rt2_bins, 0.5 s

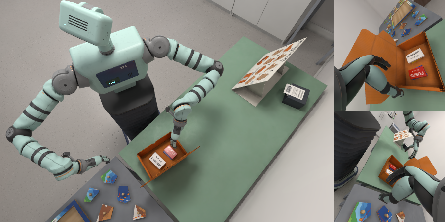R 401 -252 202, 0 0 -100, 0 100 0, 37, tips 12 15 104, 18 64 105, 3 64 105. L 445 140 191, 8 7 -99, -73 68 -1, 66, tips 12 0 104, 18 -78 105, 3 -79 105. Base. Camera 691 20 1143, -39 13 -91, 41 91 -4

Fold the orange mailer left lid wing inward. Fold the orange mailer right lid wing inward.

0 128 128 128 128 128 128 140 128 128 128 128 128 128 128 128 128 128 128 128 128 128 128 46 128 128 128 128 128 128 128 128 128 144 107 161
